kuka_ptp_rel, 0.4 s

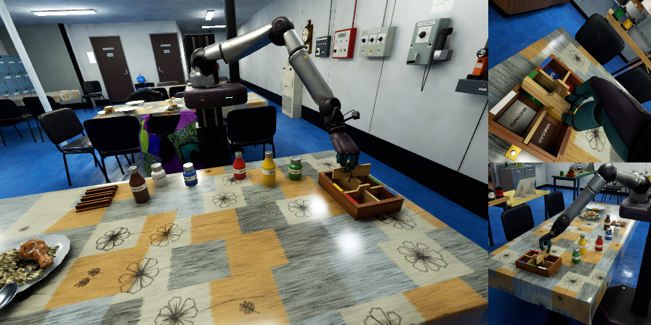R joints -65 75 -22 71 -31 17 86, 510 454 855, -1 0 -100, 100 9 -1, 3, tips 14 35 125, 23 55 125, 5 52 124, -10 39 58, -22 42 51. Torso joints 822. Base. Camera 1138 -37 1256, -88 16 -44, 20 98 -6

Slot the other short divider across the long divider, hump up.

PTP_REL {A1 2.81, A2 0.45, A3 3.59, A4 -2.27, A5 0.03, A6 1.96, A7 -4.20}
GRIP(0.0)
